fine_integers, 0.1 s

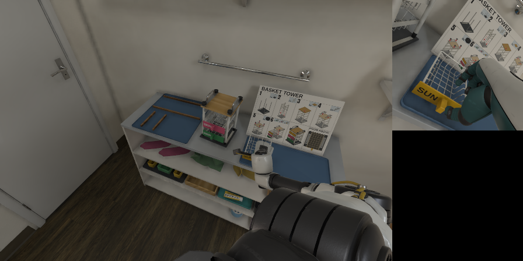R 264 -675 84, 13 -32 -94, 36 -87 34, 28, tips 15 17 125, 15 76 126, 6 44 74, -10 40 66, -21 39 59. Base. Head -43 43. Camera 49 -63 786, 54 -50 -68, -68 -73 0
26436,-67485,8434,27424,5523,903,2758,1510,1730,12456,1529,7592,12561,625,4384,7405,-994,4013,6588,-2095,3940,5926,0,0,0,-7509,7500

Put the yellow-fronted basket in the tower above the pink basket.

26440,-67516,6764,27425,5530,918,2781,1522,1706,12457,1528,7597,12559,617,4391,7396,-999,3948,6523,-2132,3941,5877,-7,-4,5,-7492,7476
